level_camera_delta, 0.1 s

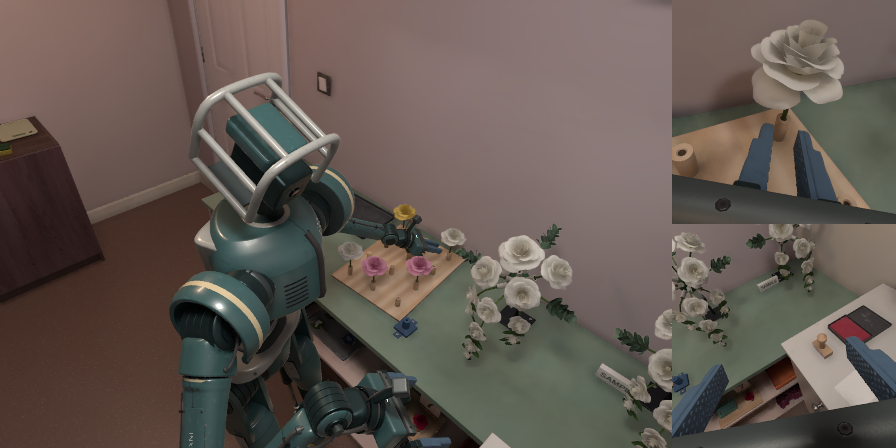R 170 734 418, 81 51 28, 33 0 -94, 110. L 393 1074 1247, 90 41 15, 16 0 -99, 20. Base. Camera 1147, 1 61 79, 100 -2 0

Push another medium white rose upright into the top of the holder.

R500500500 L519504503 B500500500
